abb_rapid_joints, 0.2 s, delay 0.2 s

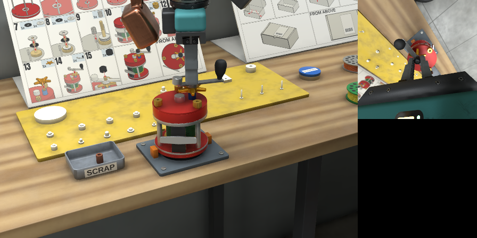R joints -28 0 104 0 77 -18, 577 279 147, 0 0 -100, -72 69 0, 17. Base. Camera -62 898 515, 66 -60 -45, -69 -73 -3
MoveAbsJ [-28.4,-0.5,103.8,0.0,76.5,-17.8], vmax, fine, tool0;
g_MoveTo 17.1;
Set_base [0.0,0.0,0.0];

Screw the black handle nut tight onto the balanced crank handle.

MoveAbsJ [-28.4,-0.4,103.8,-0.1,76.6,-35.8], vmax, fine, tool0;
g_MoveTo 32.1;
Set_base [-0.1,0.0,0.0];
